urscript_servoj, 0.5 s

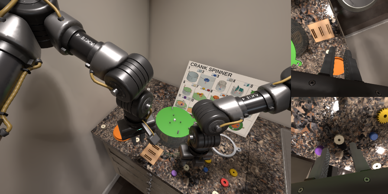R joints 92 17 -117 123 -66 -13 2, 385 -142 73, 0 0 -100, 18 -98 0, 40. L joints 113 8 -110 127 -63 9 -123, 380 71 212, 0 0 -100, -49 87 0, 18. Torso joints 882. Base. Camera 132 11 672, 72 9 -69, 13 -99 0
servoj([1.6027, 0.3037, -2.0482, 2.1531, -1.1556, -0.2223, 0.0423]) # right
rq_move(163) # right
servoj([1.9760, 0.1315, -1.9232, 2.2153, -1.0999, 0.1492, -2.1518]) # left
rq_move(214) # left
set_torso([0.882])
set_base([0.000, 0.000, 0.0000])

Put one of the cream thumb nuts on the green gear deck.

servoj([1.5670, 0.2991, -2.0603, 2.1197, -1.1449, -0.2491, 0.0144]) # right
servoj([1.9758, 0.1312, -1.9234, 2.2136, -1.0999, 0.1500, -2.1532]) # left
set_base([0.000, 0.000, -0.0002])
